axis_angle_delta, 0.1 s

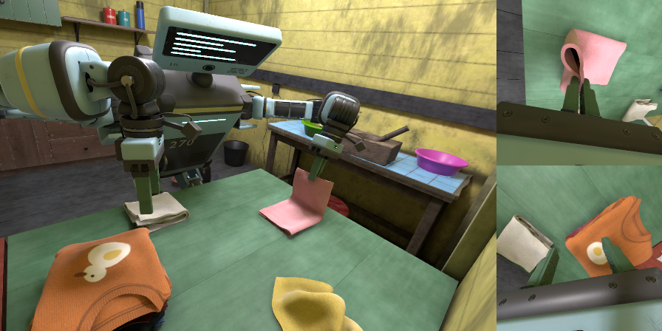R 489 -302 942, 9 1 -100, 86 -50 7, 69. L 546 164 898, 0 -33 -94, 0 -94 33, 5. Base. Camera 888 -439 1203, -66 63 -41, 65 75 12

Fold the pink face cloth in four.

right position: 0.0 0.0 0.0
left position: 0.0 -2.1 0.1; rotation: 1.00 0.00 0.00 6.2; gripper: 0.0
base: 0.0 0.0 0.0
